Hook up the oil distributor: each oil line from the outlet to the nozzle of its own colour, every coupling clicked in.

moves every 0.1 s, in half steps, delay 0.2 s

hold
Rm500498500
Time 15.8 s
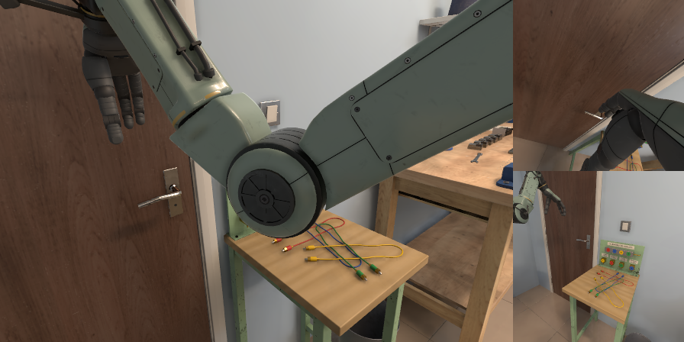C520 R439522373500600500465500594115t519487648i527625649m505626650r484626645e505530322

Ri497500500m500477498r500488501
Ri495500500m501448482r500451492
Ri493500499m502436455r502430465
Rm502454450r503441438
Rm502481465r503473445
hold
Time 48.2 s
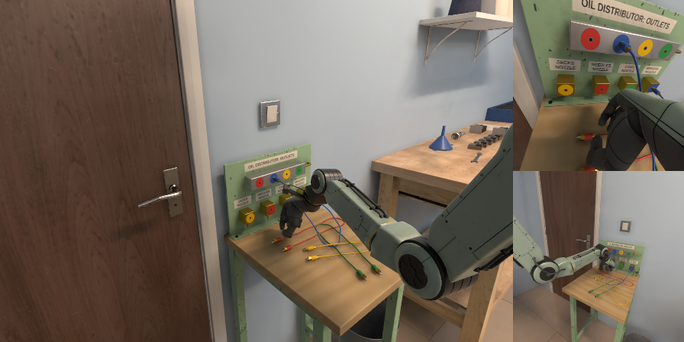C520 R516631460463592490492508599012t523534629i524578630m508553590r487548579e572585355

R492522500
R496518498
R499510499
hold
Rr500500499
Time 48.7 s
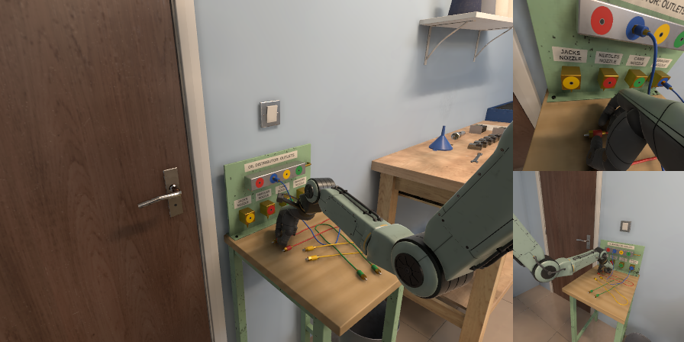C520 R512637459463592489493509599012t523534629i524578630m508553590r487548580e571584355

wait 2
Rt500503500i500497501
R499500501t500503499i500498500
Rt501511496i502490496m500500497r500500498
Rt502520490i504482490m500499496r500500496
Rt503523488i504480488
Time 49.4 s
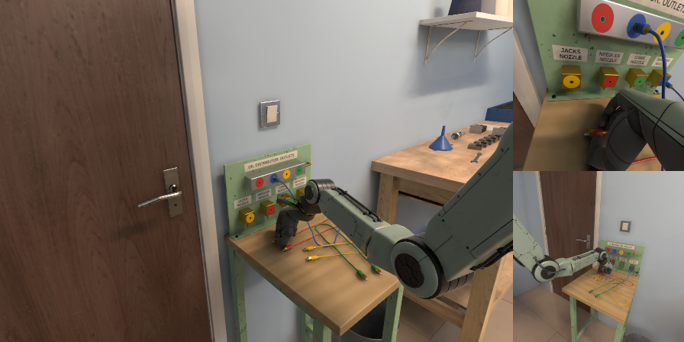C520 R512638459463592489493509599009t523536629i524576631m508553590r487548580e571584355

Rt501515493i501487493m500500496r500500496
Rt501511495i501489495m500500496r500500497
Rt500507496i501492496m500500496r500500497
Rt500503498i501495498m500500496r500501497
Rt500502499m500500496r500501497
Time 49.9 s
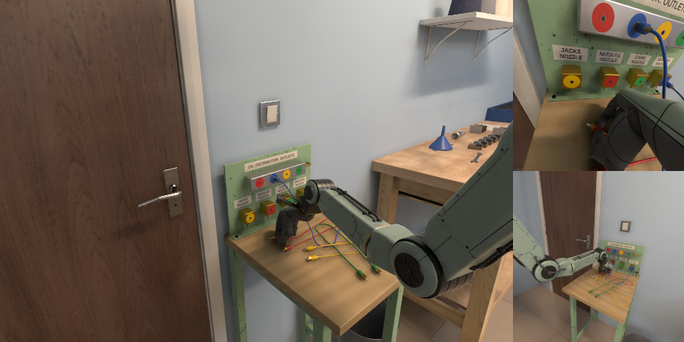C520 R512638459463592489493509599000t523544627i524571628m508552584r487548574e571584355

Rt500504498i501494497m500500496r500501497
Rm500500497r500501497
Rt501508497i502491497m500501498
Rm500501498r500501498
Rm500502499r500502499
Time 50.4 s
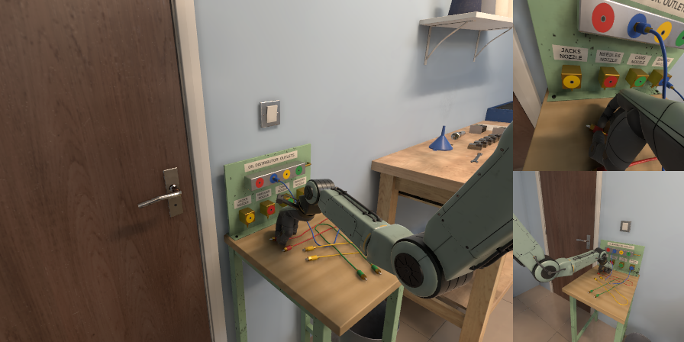C520 R512638459463592489493509599000t523543627i524571629m508552578r487550569e571584355

Rt500509496i501490495m500501499
R500498500500502500500
R501480499500504500500
R504460496499508499500
R508448500496524498500
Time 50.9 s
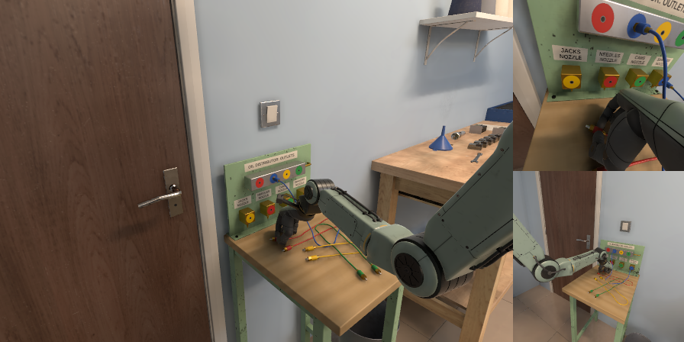C520 R512638459463592489494509599000t523543627i524570630m508554576r487552567e571584355

R513446505494542500500
R513454510493552501500
R512464513492558500500
R512472513492560500500
R512480513491560503500
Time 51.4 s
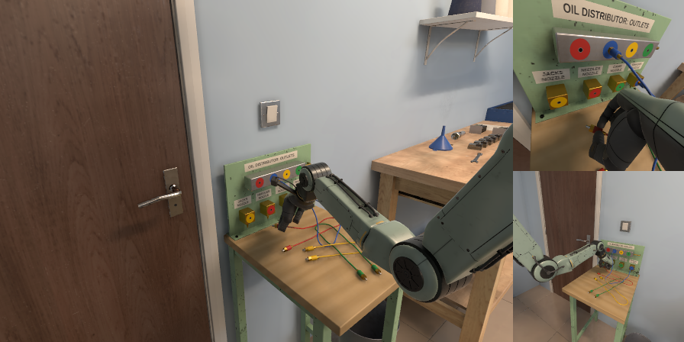C520 R515625460461592497522513597000t523543627i524570630m508554576r487552567e569584354

R512490513491560503500
R510494516493558501500
R501502524494552503500
R491506534494544503500
R482508534496526501500t501510496i502490495
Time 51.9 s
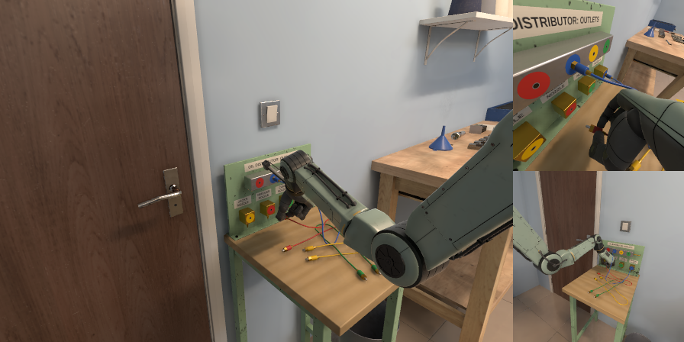C520 R518620465461591513570520569000t523543627i524570630m508554576r487552567e562580359

R481508529
R490504515
R497500503
hold
hold
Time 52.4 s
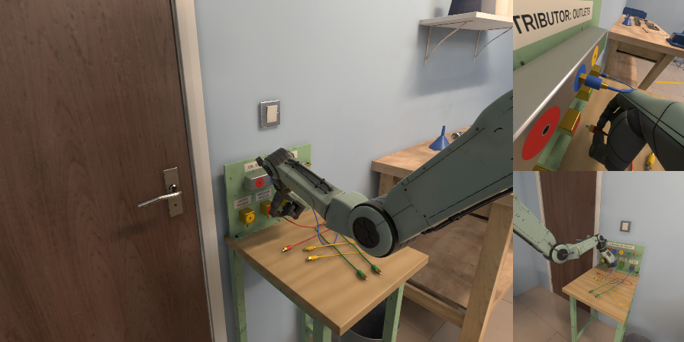C520 R515622473463591518582523552000t523544628i524570630m508554576r487552567e555572368

hold
R494498506501494499500
R488496511501488499500
R487496512
R491498511
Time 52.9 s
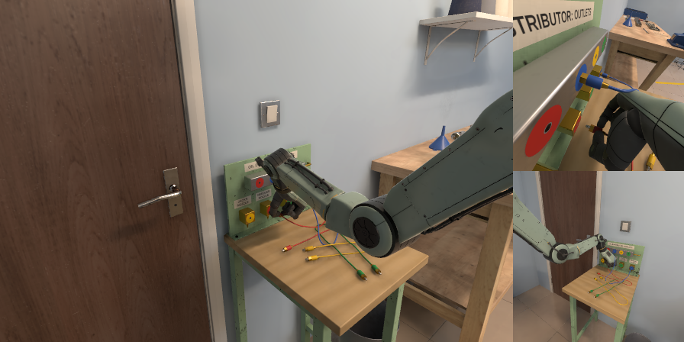C520 R514622473463591518581523553000t523544628i524570630m508554576r487552567e555572368

R494500508
R496500507
R496498507
R494498508
R493498507
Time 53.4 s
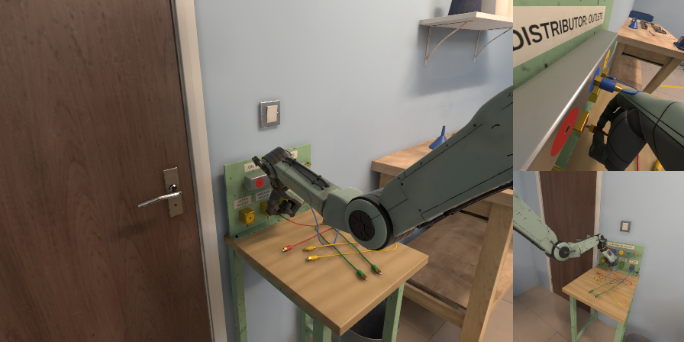C520 R512622476463591517580522556000t523544628i524570630m508554576r487552567e554570371

R491496505
hold
R494498506
hold
hold
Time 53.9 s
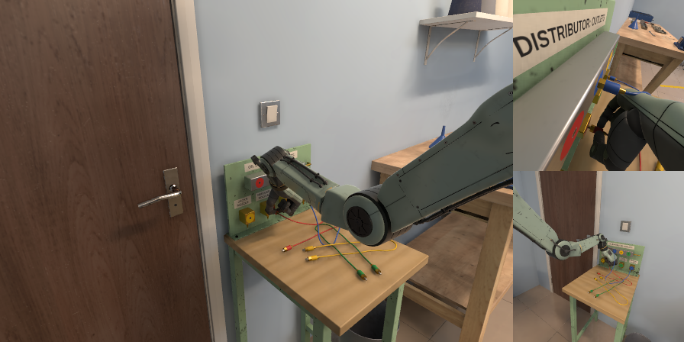C520 R511622477463591517580522556000t522544628i524570631m508554576r487552567e553569372

hold
Rt503512494i503487493m500500501
Rt504520488i504480487r500499501
R493496504t505525485i505475483
hold
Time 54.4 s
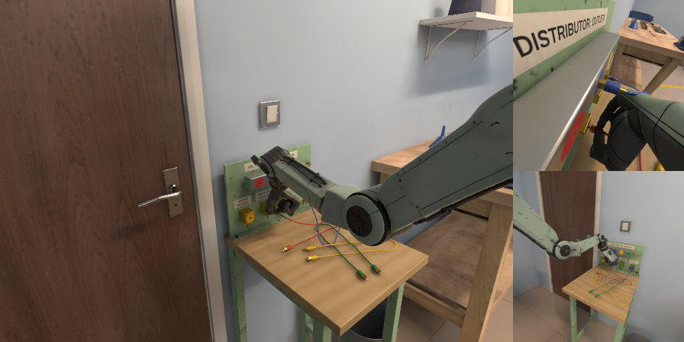C520 R511622477463591517580522556000t522544628i525570631m508554576r487552567e553568372

R490496507t505525484i505474482r500500499
R489496508m500500499
R484494512t506525484r500501499
R478494515
R476492518
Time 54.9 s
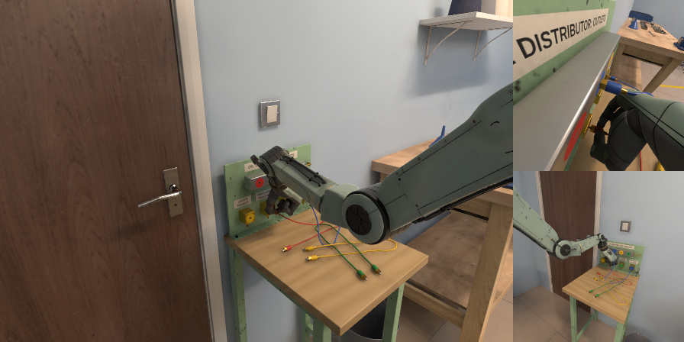C520 R510621477463591517580522556000t521545628i524571631m508554576r487551567e552568373

R476492518
hold
R478490515
hold
hold
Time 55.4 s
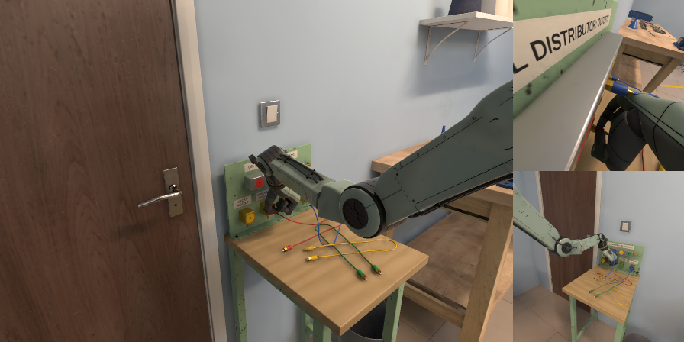C520 R509622478463591517580522555000t520546628i524571632m508554576r487552567e551566374

R484492510
R491494505
R496496501
R499496499
R500496497
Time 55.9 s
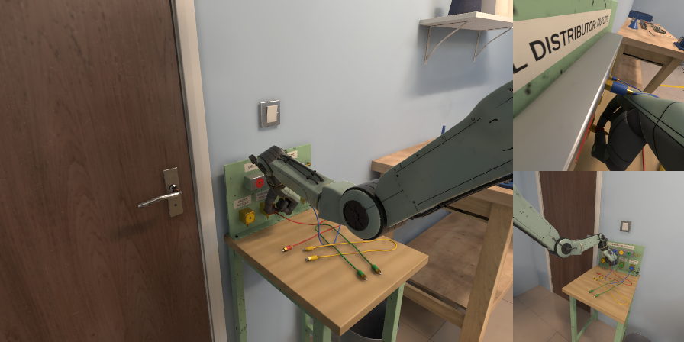C520 R509621478463591517580522556000t520546628i524571632m508554576r487552567e551567374

R500496497
hold
R501498499
hold
hold
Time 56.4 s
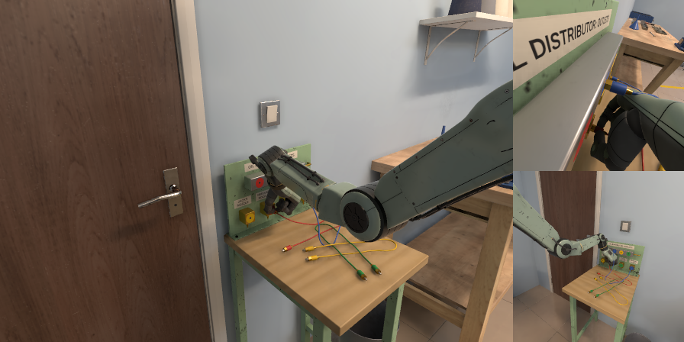C520 R509622478463591517580522556000t521546628i524571632m508554576r487552567e552567373

Rt502513493i503485492
R499498499t499500500i500499500
Rt500499500i500501500
hold
R500500500t501499500i500501500
R501498499t500498500
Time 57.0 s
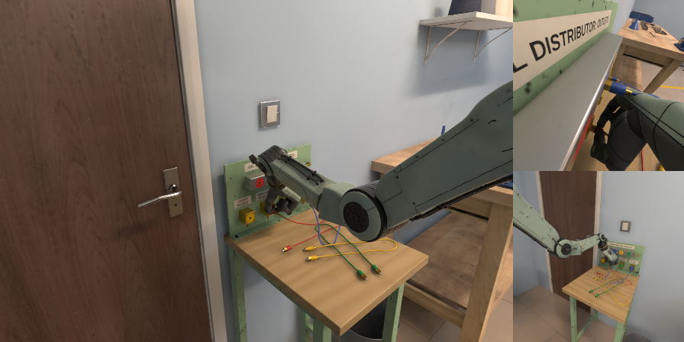C520 R509621478463591517580522556000t521545628i524572632m508554576r487552567e552567373

R509486483500498500500t500494500i499504499m500500501r500500501
R518476466500494500500t500493500i499506498m500499506r500498505
R521478450504480499500t501494500m500498509r500499506
R520486437506466497500i500501500m500498509r500499506
R518498435507454496500i500498500m500500507r500499506
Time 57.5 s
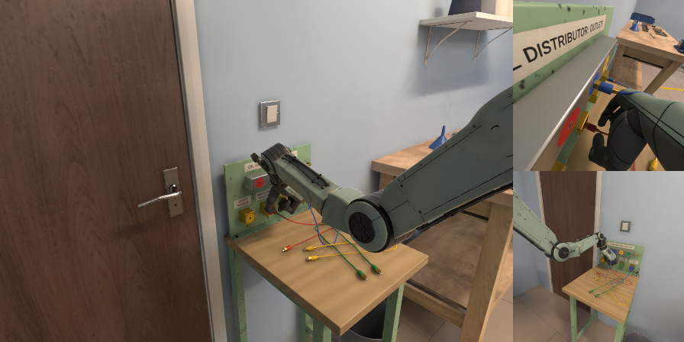C520 R512618473463591516577521560008t521539628i523578630m508553579r487551570e554571370

R515510441510446496500m500501505r500498505
R517518451510444496500t500499501i500499500r500498505
R518522464509444497500
R518522475508448500500
R519524479508450500500
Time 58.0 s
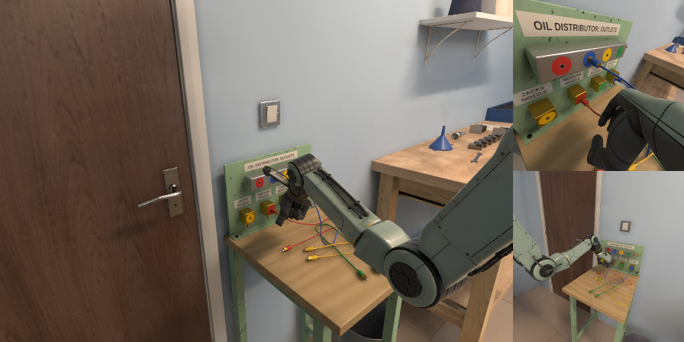C520 R516620457462592505542512590010t522536629i523577630m508553589r487548579e566585352

R517524483508452500500
R517522486508452500500
R517522486508454500500
R519524488507456502500
R516520490506462500500
